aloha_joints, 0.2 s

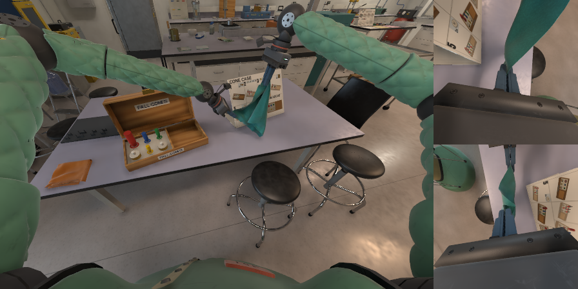R joints 91 47 -74 100 102 -98 -54, 782 -215 352, -6 20 -98, 95 32 1, 2. L joints 107 28 -121 104 115 -19 -20, 782 -92 181, 16 -70 -69, -97 -22 0, 2. Torso joints 614. Base. Head 0 46. Camera 146 -2 623, 69 0 -72, 0 -100 0
[1.872, 0.490, -2.116, 1.822, 2.011, -0.330, -0.344, 0.02, 1.582, 0.828, -1.299, 1.746, 1.786, -1.711, -0.937, 0.02, 0.614, 0.000, 0.000, 0.000, -0.001, 0.798]

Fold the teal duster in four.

[1.933, 0.474, -2.157, 1.840, 2.003, -0.391, -0.294, 0.00, 1.563, 0.837, -1.286, 1.756, 1.776, -1.712, -1.109, 0.00, 0.614, 0.000, 0.000, 0.000, -0.002, 0.798]
